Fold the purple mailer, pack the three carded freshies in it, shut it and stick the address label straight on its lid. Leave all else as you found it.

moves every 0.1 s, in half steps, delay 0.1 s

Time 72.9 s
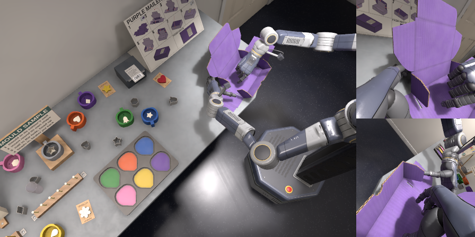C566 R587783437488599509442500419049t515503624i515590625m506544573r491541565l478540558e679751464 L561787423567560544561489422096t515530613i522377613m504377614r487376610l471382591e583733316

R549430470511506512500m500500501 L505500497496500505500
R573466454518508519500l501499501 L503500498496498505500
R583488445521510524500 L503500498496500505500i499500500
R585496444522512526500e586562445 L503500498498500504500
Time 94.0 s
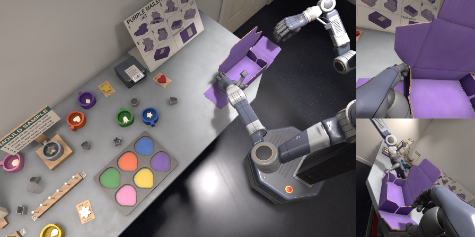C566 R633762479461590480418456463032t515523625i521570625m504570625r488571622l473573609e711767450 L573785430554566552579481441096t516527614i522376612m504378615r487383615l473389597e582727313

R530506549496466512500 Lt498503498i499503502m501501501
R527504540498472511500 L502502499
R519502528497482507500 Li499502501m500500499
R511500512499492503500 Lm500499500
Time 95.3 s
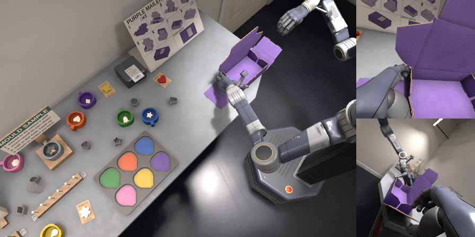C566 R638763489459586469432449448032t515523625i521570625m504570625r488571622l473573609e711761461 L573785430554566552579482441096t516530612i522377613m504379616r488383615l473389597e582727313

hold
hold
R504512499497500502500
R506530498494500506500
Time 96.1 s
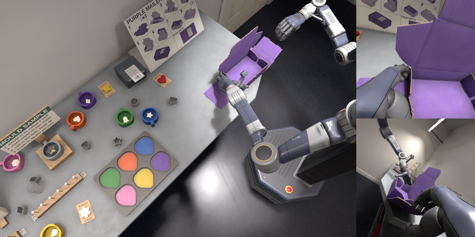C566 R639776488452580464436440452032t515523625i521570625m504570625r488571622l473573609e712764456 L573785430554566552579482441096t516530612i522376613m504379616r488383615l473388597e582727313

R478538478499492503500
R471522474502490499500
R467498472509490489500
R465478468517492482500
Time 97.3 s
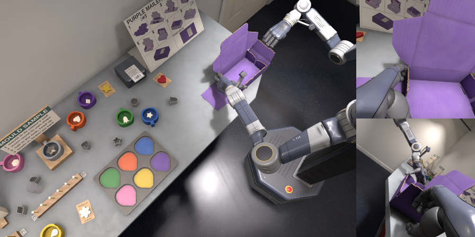C566 R619775470470591472434459437031t515523625i521570625m504569625r488571622l473573609e704763457 L571785429553566553580481443096t517531612i520371609m501375614r488383615l472388597e581727313

R468510466
R470512469502500496500m499505501 Lt496498501i501509505m503504502
R474516472508500490500e490496507 Lt494497502i501511507m503505503
R475522473515500483500 Lt493496502i501512507m504506503
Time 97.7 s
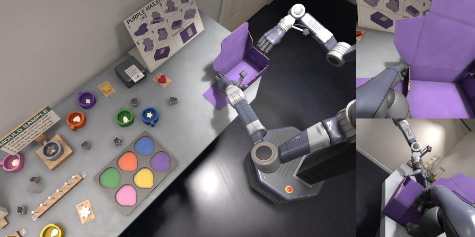C566 R613776464472593474433462436030t515523625i521569625m504568624r488571622l473573609e701763456 L572785429554566553580481443096t518530613i520372610m502375614r488383615l472388597e581727313

R477526477521500477500m500506502 Li502510506
R481534479524500472500i500505502m500508503 Lm504505502
R483540482528500470500i500509503m500510504 Lt496499500i501507504
R487554484527500468500i500512504m500513505 Li501506504m502504502
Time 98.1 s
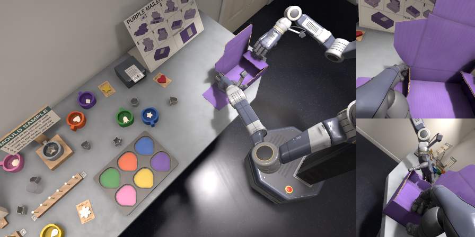C566 R610777461488599491428485432023t515523625i521560621m504563622r488569621l473573609e697759461 L572785429553566553580481443096t517529613i521374611m503376615r488383615l472388596e581727313

R489570488528498467500i500516505m500516506 Lt497501499i501506503
R491584489527498465500i500520506m500519507r500504501 Li501505503
R496504505497500502500t500501500i500521508r500505502l500499500 L495504503499500498500
Ri500527510m499524510r499506502 Lt500499500i500504502m501504501
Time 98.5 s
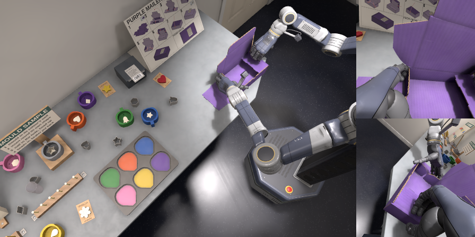C566 R608776460498600501427499431024t515523625i521558622m504567624r488570621l473573609e693757464 L571785428553566554580481444096t515531612i521375612m504376615r488383615l472387596e581727313

Ri500527506m499520506r500501501l499498500 L502502506t501498502i499503502m500503501
Ri500515501m500503501r500499500
Ri500499500m500496500 Lt498495503m500501500
Ri500488498m500491498 Lt496493503i500504502
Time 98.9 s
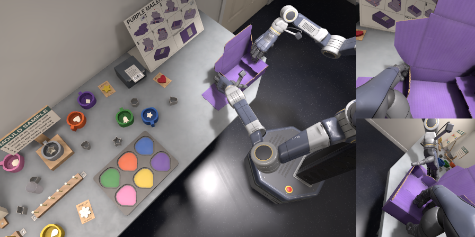C566 R607777461494600498427495432043t515524625i521584628m504582628r488571622l472570609e694758462 L571785429554566553580480443096t518530613i521375611m503377615r487383615l472387596e581727313

R504504502501500497500i500486498m500489498l500501499 Lt495494503i500505503m501503501
R504504502m501489497 Lt495497502
Ri500496499m501490498 Lt495500500i500505503
Ri500498500m501492498l500502500 Lm501502501
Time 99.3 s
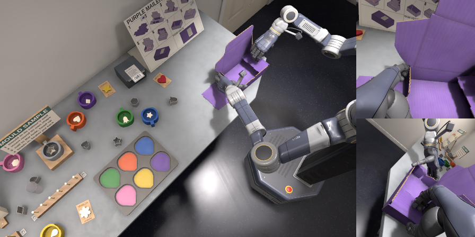C566 R608777461495600499427495432031t515524625i521570626m504571626r488570622l473571609e694758462 L571785429554566553580480443096t517528614i521374611m504377615r487383615l472387596e581726313

Ri500498500 Lt496500499i500504502
Ri500499500m500496499 Lt496501499
Rm500498499 Li500503502
R504502499498500501500 Lt498500500
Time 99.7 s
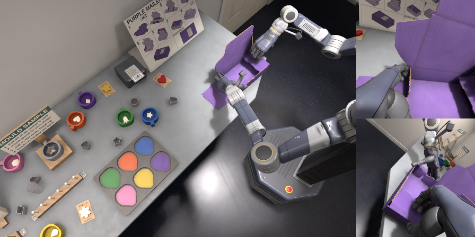C566 R608777461495600499427496432028t515524625i521569626m504566624r488570622l473572609e694758462 L571785429554566553580480443096t516530613i522375611m504377615r487383615l472387596e581726313

R507500500492500506500m500501500l499501501 L500502500t498500500
R510500501485500510500m500503501 L499502498
R513502501479500516500m500504501 L499502498
R514504500477500523500i501500500l499500500 L497500499
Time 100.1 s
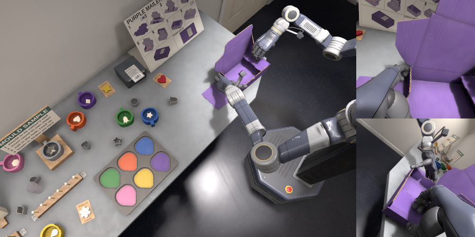C566 R609777461487599489427483433029t515524625i521568625m504568625r488570622l472573610e697760460 L571785429554566553580480443096t517531612i522375612m504378615r487383615l472387596e581727313

R514506500474500527500 L496500498
R512508499478502524500i501501500 L496502498
R509506499483500518500 L496502498
R507504500489500512500l500499500 L496502498
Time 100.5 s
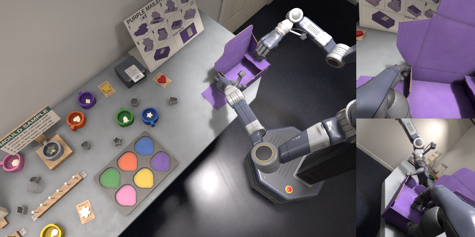C566 R611778460470592473432460438030t515524625i522569625m504570625r488570622l472572610e701765453 L570785429554566553580480443096t517531612i522375612m504379615r487383615l472387596e582727313

R504504499i499500500
Rm499500501
Rl501500500
Rm500499501
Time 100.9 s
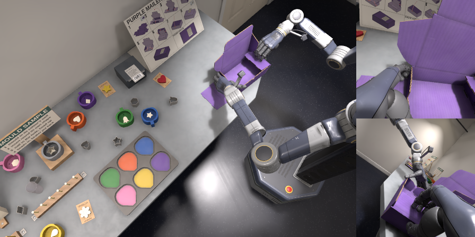C566 R611778460468590471433457440030t515524625i521569625m504570626r488570622l472571610e702766452 L570785429554566553580480443096t518531612i522375612m504379616r487383615l472387596e582727313

Rm500499500
R499500498
R496502493
R491502489501500497500m500499500
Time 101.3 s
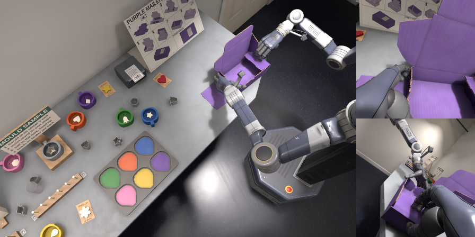C566 R610778460468590471433457440030t515524625i521569625m504569625r488570622l473571609e702766452 L570785429554566553580480443096t518531612i522375612m504379616r487383615l472387596e582727313

R487502484502502496500
R486502483504502495500
R487504484506500494500l499501499 L500500500
R487506487509500489500
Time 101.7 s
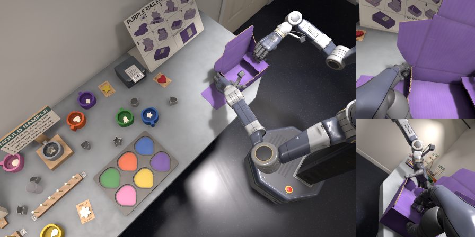C566 R608778457471592474431461439030t515524625i521569625m504569625r488570622l473571609e700765452 L569785429554566553580480443096t517531612i522375612m504379616r487383615l472387596e582727313

R491508489517502482500m501500500e490486521
R494512492521500477500
R496518493521500474500
R496522493523500473500m500501501
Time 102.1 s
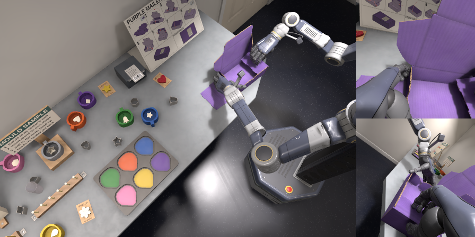C566 R606781456486598487426481436031t515523625i521569625m504569625r488570622l472572609e697762457 L569785429554566553580480443096t517531612i522374612m504379616r487383615l472387596e582727313

R497524495523500473500t500502499l500500501
R499528498522500476500
R500530500522500476500t501503499
R500528500519500478500
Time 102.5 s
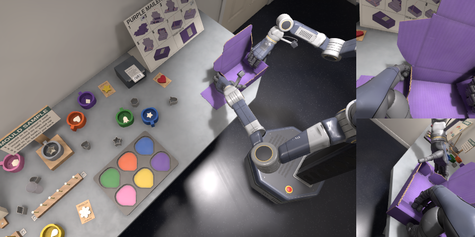C566 R606787456505600504425507434030t515524624i521570625m504570626r488570622l472572609e692759460 L569785429554566553580480443096t517531612i522374611m504379616r487383615l472387596e582727313

R502522499513500484500
R502514499508500490500t500501500
R502506499
R501502502502500499500t500500501
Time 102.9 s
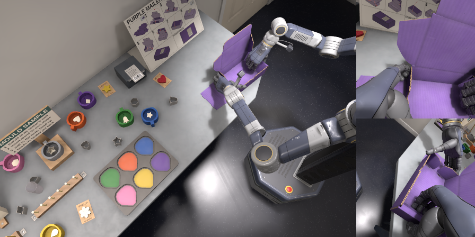C566 R607790455514598511426518435030t515525624i521570625m504570626r488570622l472572610e689757461 L569785429554566553580480443096t517531612i522374611m504379616r487383615l472387596e582727313

hold
Rm499499499
Ri501499500
R503502501m500498499 Lt498500500i500502501l500499500
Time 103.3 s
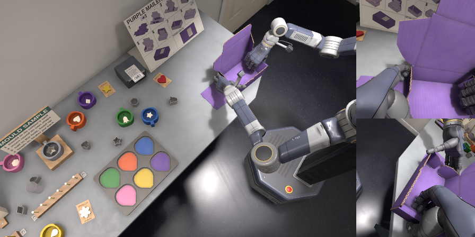C566 R606790456514598512426518435030t515525625i521570625m504570625r488570622l472572610e689757461 L569785429554566553580480443096t517531612i522374611m504379616r487383615l472387596e582727313

R502506499 Lt499500500i500501500
R502510499 L499500498t500501499i500499499m500498499r500498499l500499499
L493500500501504502500t500502498i500497498m500497498r500497498l500497498
Rt500500499i499500500 L489500502500508500500t499503497i500496497m500496497r500496497l500497497
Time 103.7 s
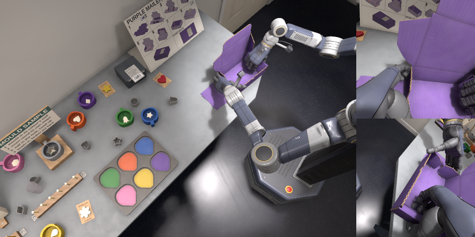C566 R606791456513598512426517435029t515524625i522568625m504568625r488570622l472572610e689757461 L569785429554566552579480442096t518533611i522373610m504377615r487381614l472385595e582728313

L491500504500516500500t499502497m500497497
Rm500500501 L495498503500520500500t499501498
Ri500501501m500501501 L498498501501518502500
Ri500502501m500501500 L503500501501514502500t499500500
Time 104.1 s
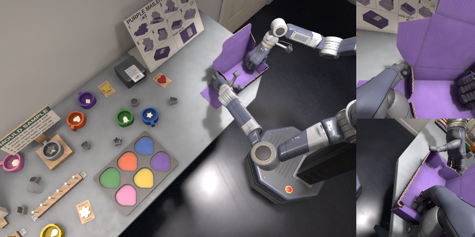C566 R606791455513599511426517435029t515523624i521567625m504568625r488570622l472572609e689758461 L567785429561566545571480433096t518535607i522369608m504374612r487379612l473386595e583732316

hold
Rt500502500i500503501m500501500 L502498499500502500500
Lt499499500
Ri500503501
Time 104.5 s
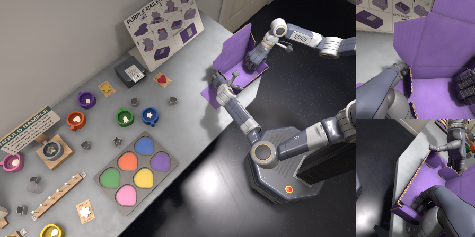C566 R606791456513599511426517435030t515524624i521568625m504569625r488570622l472572609e689758461 L568785429562566543569480430096t518535607i522369608m504374612r487379612l473386595e583733317

Lt499499501
Ri500504501 L501500502
Rt500502500
L501500502
Ri500504501
R503508501
Ri500505501
Lt497496503i499508505m500503502r500498499l499494495
Lt497494505i499508506m500503503
L503500498501498502500i500505503m500500501
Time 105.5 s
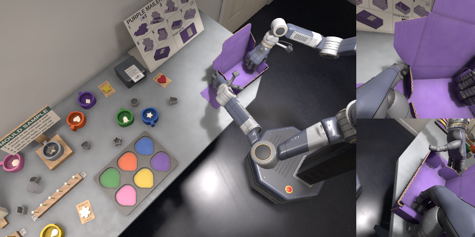C566 R606791456513599511426517435029t515524624i521568625m504569625r488570622l472572610e689757461 L568785429562566543569480430096t517535608i521373610m504376613r487378612l472384593e583733317

Ri500505501 L502502496t498491505i500505502m500501500r500502502l500501500
Rt499502500 L504504495502498503500t498486507i500508504m500503500r500503502
Ri501506501 Lt498492504i500506503m500502500
Li500505503
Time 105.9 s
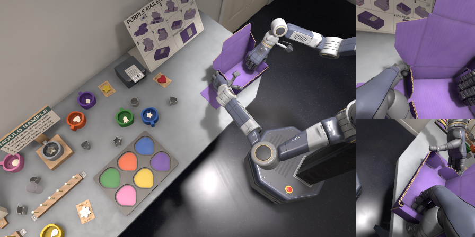C566 R606791456513599511426517435029t515524625i521568625m504569625r488570622l472572609e689757461 L567785428561566544570481431096t519530611i521376612m504378614r487379613l473386595e583733316

Lt496494503
Lt496493504
Lt496494503
R503508498504498502500t500501499 Lt496499500
